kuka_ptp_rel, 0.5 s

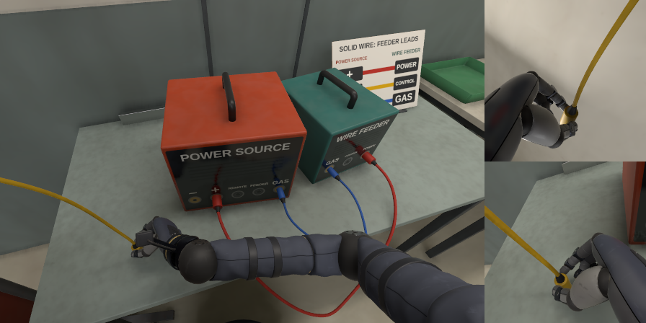R joints 37 8 -84 107 -2 -59 120, 364 221 60, -7 79 -60, 99 1 -10, 9, tips 15 29 125, 15 62 126, 7 43 74, -10 40 66, -21 40 59. L joints 139 46 -62 120 44 -94 -55, 374 236 815, 61 59 53, -74 67 10, 6, tips 16 -33 124, 15 -63 125, 7 -45 63, -10 -43 56, -22 -41 51. Torso joints 697. Base. Head -6 49. Camera 128 -8 606, 66 -7 -75, -10 -100 0

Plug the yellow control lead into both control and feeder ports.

R: PTP_REL {A1 -0.55, A2 0.01, A3 -0.14, A4 -0.89, A5 -0.64, A6 0.95, A7 0.11}
R: GRIP(0.0)
R: SET_thumb({thumb_x 1.4, thumb_y 19.5, thumb_z -7.7})
R: SET_index({index_x 3.3, index_y -17.9, index_z -7.8})
R: SET_middle({middle_x 0.1, middle_y -0.2, middle_z -5.4})
R: SET_ring({ring_x 0.1, ring_y 0.0, ring_z -4.7})
R: SET_little({little_x 1.0, little_y 1.0, little_z -4.0})
L: PTP_REL {A1 -0.97, A2 0.97, A3 0.01, A4 2.44, A5 -0.37, A6 -0.55, A7 1.27}
L: GRIP(0.0)
